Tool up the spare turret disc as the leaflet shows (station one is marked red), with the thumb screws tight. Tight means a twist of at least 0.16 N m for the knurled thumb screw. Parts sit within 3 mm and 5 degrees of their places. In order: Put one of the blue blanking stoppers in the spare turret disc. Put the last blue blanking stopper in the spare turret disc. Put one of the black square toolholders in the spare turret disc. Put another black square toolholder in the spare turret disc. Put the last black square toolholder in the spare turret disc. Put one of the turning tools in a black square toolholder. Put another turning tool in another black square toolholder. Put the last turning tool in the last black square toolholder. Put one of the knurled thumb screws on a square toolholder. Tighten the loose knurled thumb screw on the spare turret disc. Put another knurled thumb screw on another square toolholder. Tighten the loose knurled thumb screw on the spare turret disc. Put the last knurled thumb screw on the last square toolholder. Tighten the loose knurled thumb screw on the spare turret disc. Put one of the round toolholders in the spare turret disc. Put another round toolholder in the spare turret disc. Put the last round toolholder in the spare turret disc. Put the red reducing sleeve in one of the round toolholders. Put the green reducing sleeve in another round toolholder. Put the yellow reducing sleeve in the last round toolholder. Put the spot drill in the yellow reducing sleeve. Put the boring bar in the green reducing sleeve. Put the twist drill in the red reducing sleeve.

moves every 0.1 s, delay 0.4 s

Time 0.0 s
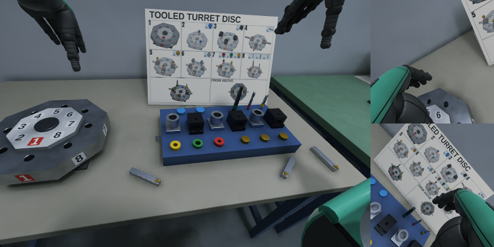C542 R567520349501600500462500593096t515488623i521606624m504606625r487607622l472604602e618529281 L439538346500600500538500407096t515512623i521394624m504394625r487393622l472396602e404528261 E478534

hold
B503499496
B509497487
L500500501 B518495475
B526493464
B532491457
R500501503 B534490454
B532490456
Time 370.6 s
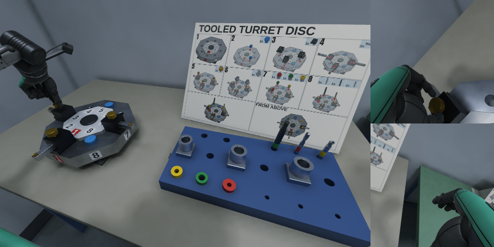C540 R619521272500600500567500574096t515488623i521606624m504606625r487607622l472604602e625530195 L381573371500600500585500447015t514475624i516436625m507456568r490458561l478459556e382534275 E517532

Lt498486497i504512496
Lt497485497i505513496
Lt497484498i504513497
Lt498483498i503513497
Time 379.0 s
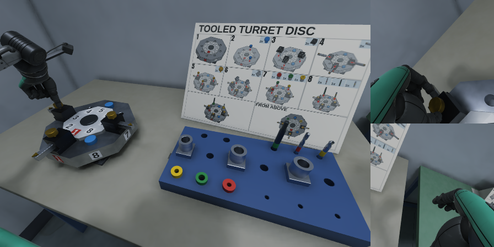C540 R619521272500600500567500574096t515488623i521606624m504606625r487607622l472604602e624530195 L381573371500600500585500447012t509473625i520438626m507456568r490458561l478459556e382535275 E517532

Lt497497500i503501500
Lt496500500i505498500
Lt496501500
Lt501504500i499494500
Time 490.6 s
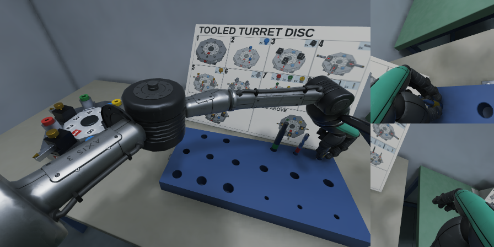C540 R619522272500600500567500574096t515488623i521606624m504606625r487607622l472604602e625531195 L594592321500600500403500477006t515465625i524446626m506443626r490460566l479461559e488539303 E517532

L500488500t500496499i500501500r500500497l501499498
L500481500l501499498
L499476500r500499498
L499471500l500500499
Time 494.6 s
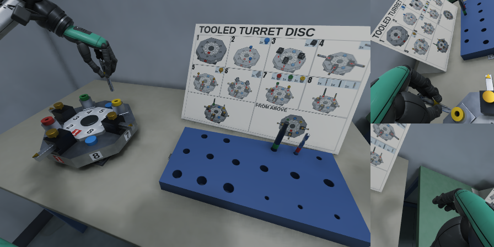C540 R619522272500600500567500574096t515488623i521606624m504606625r487607622l472604602e625531195 L433552373504600501403504478003t516464624i524448625m506443625r490458557l478459552e397532294 E517532

L501500500501500501500
L502502498501500502500
L503504497502500503500
L502504497
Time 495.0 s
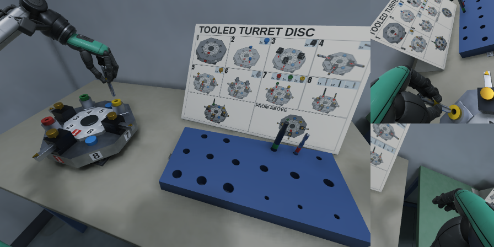C540 R619522272500600500567500574096t515488623i521606624m504606625r487607622l472604602e625531195 L433553373504600501403504478003t516464624i524448625m506443625r490458557l478459552e396533294 E517532

L500505499
L499505500
L500506500
L501505500
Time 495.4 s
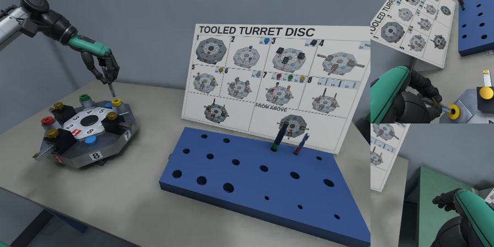C540 R619522272500600500567500574096t515488623i521606624m504606625r487607622l472604602e625531195 L434554373501600503402502478003t516463624i524448625m506443625r490458557l478459552e395533293 E517532

L501505500
L500505500
L500505499t498494498
L500505499
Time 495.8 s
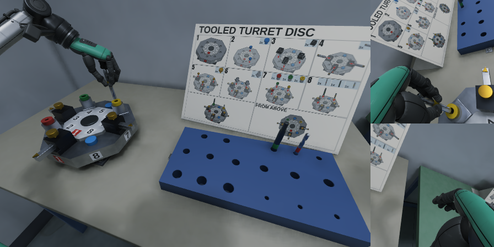C540 R619522272500600500567500574096t515488623i521606624m504606625r487607622l472604602e625531195 L434557373501600503402502478003t516463624i524448625m506443625r490458557l478459552e394534292 E517532

L500505500
L500506500
L500506500
L500505499
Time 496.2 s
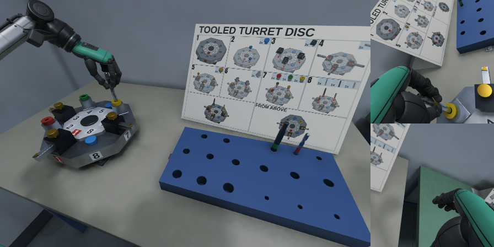C540 R619522272500600500567500574096t515488623i521606624m504606625r487607622l472604602e625531195 L434559373501600503402502478003t516463624i524448625m506443625r490458557l478459552e394535292 E517532

L500505500
L500505500
L500506500
L500506500
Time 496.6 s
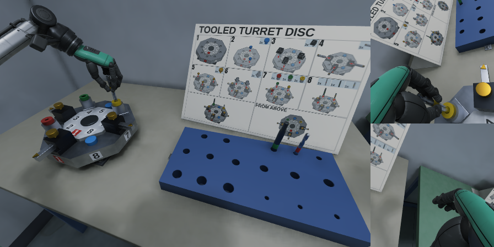C540 R619522272500600500567500574096t515488623i521606624m504606625r487607622l472604602e625531195 L434562373501600503402502478003t516463624i524448625m506443625r490458557l478459552e393535291 E517532

L500506500
L500505500
L500505499
L501506499
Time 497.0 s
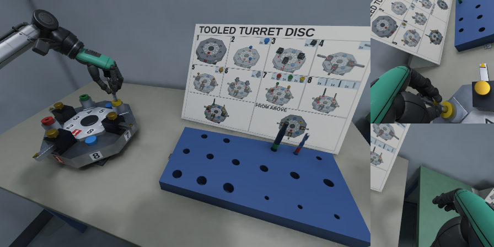C540 R619522272500600500567500574096t515488623i521606624m504606625r487607622l472604602e625531195 L434564373501600503402502478003t515464624i524448625m506444625r490458557l478459552e393536291 E517532

L501506500
L500506500
L500505500
L500505500
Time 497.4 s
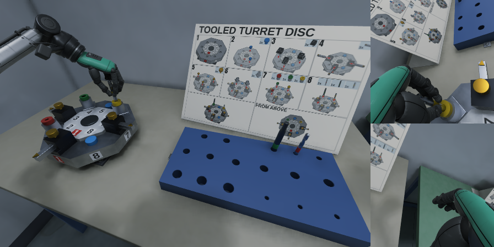C540 R619522272500600500567500574096t515488623i521606624m504606625r487607622l472604602e625531195 L434566373501600503402502478003t515464624i524448625m506444625r490458557l478459552e393537291 E517532

L501505500
L501506500
L501505500
L500499500
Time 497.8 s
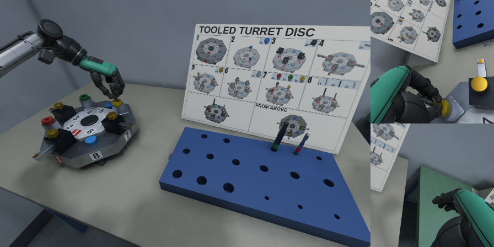C540 R619522272500600500567500574096t515488623i521606624m504606625r487607622l472604602e625531195 L434569373501600503402502478003t515464624i524448625m506444625r490458557l478459552e393537290 E517532

L500499500
hold
hold
hold
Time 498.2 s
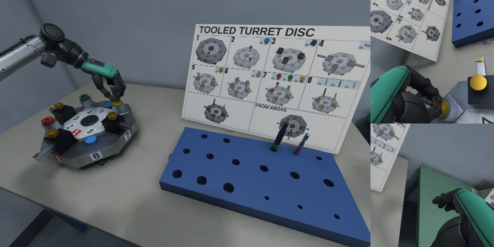C540 R619522272500600500567500574096t515488623i521606624m504606625r487607622l472604602e625531195 L434570373501600503402502478003t515464624i524448625m506444625r490458557l478459552e392538291 E517532

hold
Lm500505498
Lt500497499m500502499
Lt500501500m500499500
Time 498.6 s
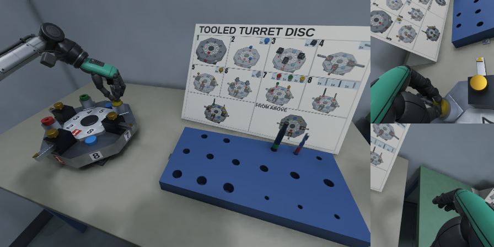C540 R619522272500600500567500574096t515488623i521606624m504606625r487607622l472604602e625531195 L434570373501600503402502478003t515464624i524448625m506444625r490458557l478459552e392538290 E517532

Li500499500
Lt500502500i500498500m500498500
Lt500502500i500497500m500498500
Lt500503500i500496500m500497500
Lt500508500i500488500m500493500r500502503l500502502
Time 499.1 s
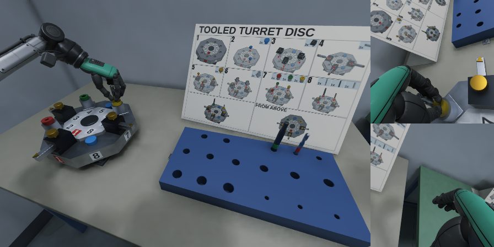C540 R619522272500600500567500574096t515488623i521606624m504606625r487607622l472604602e625531195 L434570373501600503402502478005t515466624i524448625m506443625r490458557l478459552e392538290 E517532

Lt500506500r500502504l501502503
Lt500503500i500492501r501503504l501501506
Li500497501m500498500r500500505
Lt500499500r500500504l500500503
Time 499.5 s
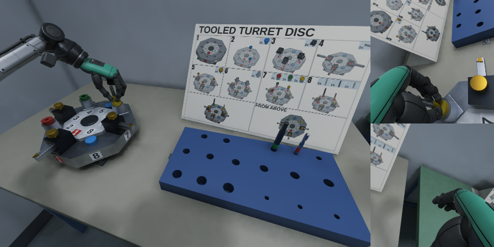C540 R619522272500600500567500574096t515488623i521606624m504606625r487607622l472604602e625531195 L434570373501600503402502478014t515470624i524443625m506439625r490458558l478459552e392538290 E517532

Lr500499503l500500502
Lr500500502
hold
hold
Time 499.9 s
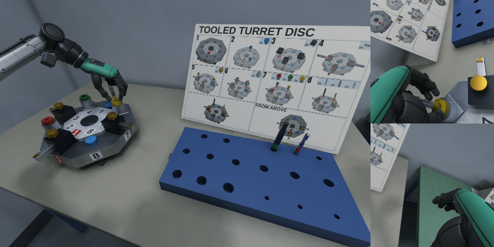C540 R619522272500600500567500574096t515488623i521606624m504606625r487607622l472604602e625531195 L434570373501600503402502478023t515473624i524435626m506434625r490460564l479460558e392538290 E517532

L500492499t500502500i500498500m500498500
L500484499
L500476500
L500473500
L501469500
L502467499
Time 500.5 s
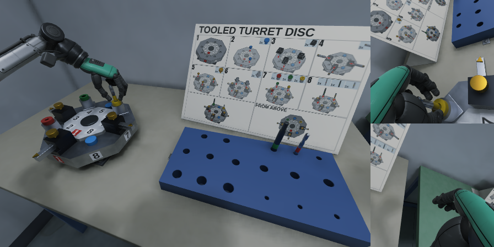C540 R619522272500600500567500574096t515488623i521606624m504606625r487607622l472604602e625531195 L434568373501600503402502478025t515473624i524434626m506433625r490460566l479461559e393537291 E517532

L509467497500499501500
L520471494500497501500
L538483488500495500500
L554495482499494500500e498498498
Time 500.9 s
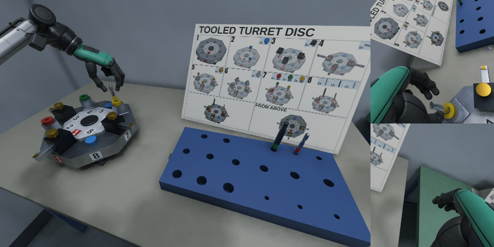C540 R619522272500600500567500574096t515488623i521606624m504606625r487607622l472604602e625531195 L434557373501600503402502478027t515474624i524433626m506432625r490460566l479461559e395534293 E517532

L563502479499493500500e500499500
L564503479500493500500e504499504
L564503479500493499500e508499508
L564503479500493499500e512498511
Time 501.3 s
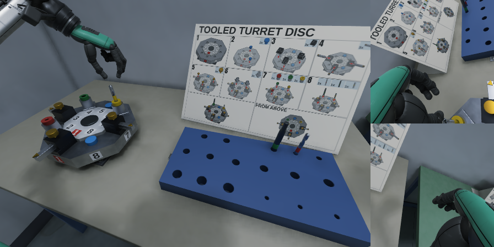C540 R619522272500600500567500574096t515488623i521606624m504606625r487607622l472604602e625531195 L445548370500600503404501473027t515474624i524433626m506432625r490460566l479461559e395532293 E517532

L564503479500492499500e516498514
L565502479500492500500e522495517
L564503479499493500500e525494518
L564502479500493499500e530492519
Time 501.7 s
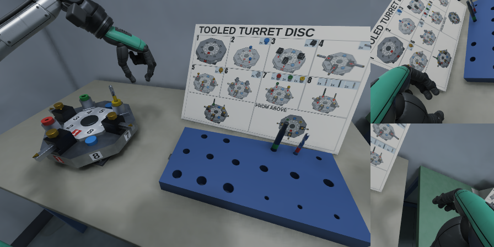C540 R619521272500600500567500574096t515488623i521606624m504606625r487607622l472604602e625531196 L471549361500600502407501464027t515474624i524433626m506432625r490460566l479461559e398531296 E517532

L563504479500493499500e535494520
L564502479500493499500e539492519
L564503479500493500500e545489518
L564502479500492500500e548487515
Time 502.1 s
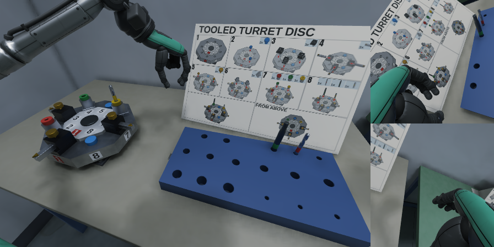C540 R619522272500600500567500574096t515488623i521606624m504606625r487607622l472604602e625531195 L497550353499600501411500454027t515474624i524433626m506432625r490460566l479461559e409529304 E517532

L564503479500492500500
L563503479500492499500
L563502480500493499500
L562503480500493499500e557489499
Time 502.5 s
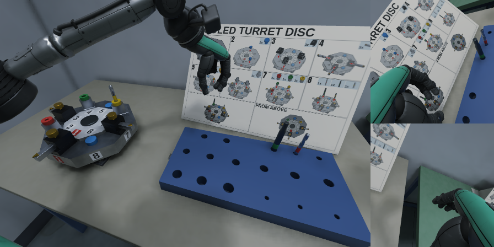C540 R619522272500600500567500574096t515488623i521606624m504606625r487607622l472604602e625531195 L523552344499600501416500446027t515474624i524433626m506432625r490460566l479461559e427525311 E517532

L557511482500493500500
L547518485501494500500
L529526490
L512525497500498499500
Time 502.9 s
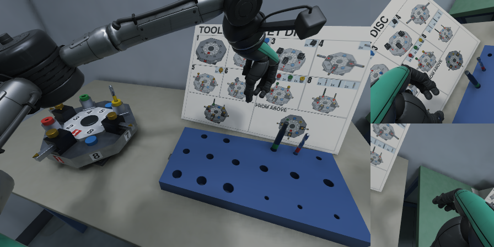C540 R619522272500600500567500574096t515488623i521606624m504606625r487607622l472604602e625531195 L549553336499600500422499437027t515474624i524433626m506432625r490460566l479461559e450521313 E517532

L502517501
L499506501
hold
hold
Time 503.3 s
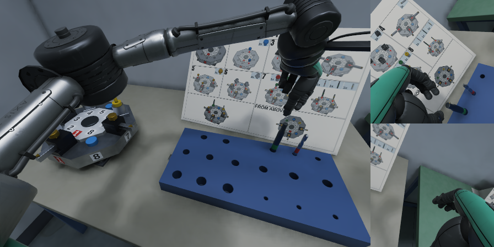C540 R619523272500600500567500574096t515488623i521606624m504606625r487607622l472604602e624531195 L565561331499600500426499432027t515474624i524433626m506432625r490460566l479461559e463524312 E517532

hold
L500510500
L500519499501501500500
L499526499
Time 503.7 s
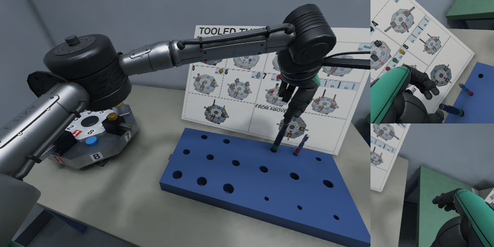C540 R619522272500600500567500574096t515488623i521606624m504606625r487607622l472604602e625531195 L566564331500600500427499432027t515474624i524433626m506432625r490460566l479461559e463525312 E517532

L499526500e497508502
L500527500
L500526499
L500524499
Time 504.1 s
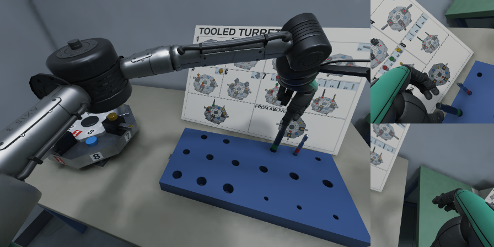C540 R619522272500600500567500574096t515488623i521606624m504606625r487607622l472604602e625531195 L566569331500600500426500432027t515474624i524433626m506432625r490460566l479461559e462528313 E517532

L499521500
L500513500
L500505500
hold
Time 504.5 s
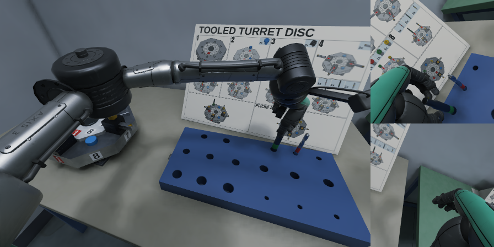C540 R619522272500600500567500574096t515488623i521606624m504606625r487607622l472604602e624531195 L565579330499600500426500433027t515474624i524433626m506432625r490460566l479461559e462531313 E517532

hold
hold
Lt500497500i500504500m500503500
Lt500495500i500506500m500505500
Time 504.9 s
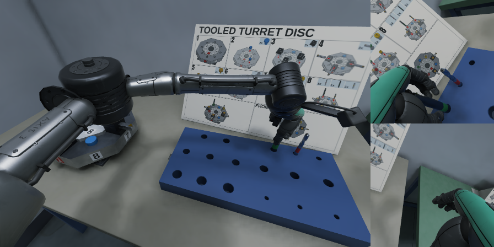C540 R619522272500600500567500574096t515488623i521606624m504606625r487607622l472604602e624531195 L565584331499600500426500432027t515474624i524433626m506432625r490460566l479461559e462533313 E517532

Lt500495500i500506500
Lt500495500i500506500m500505500
Lt500496500i500506500m500505500
Lt500496500i500506500m500505500
Lt500496500i500507500m500505500
Lt500501500i500507500m500500499
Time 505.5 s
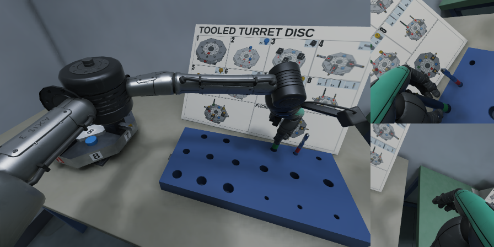C540 R619522272500600500567500574096t515488623i521606624m504606625r487607622l472604602e624531195 L565584331500600501426500432017t515470624i524439626m506437625r490460566l479461559e462533313 E517532

Lt500494498i499503498m500503498
Lt501487496i498504497m500505497r500500497l500500498
L500499500i499501498l501500497
L500492500i499503499m500506498r500500497
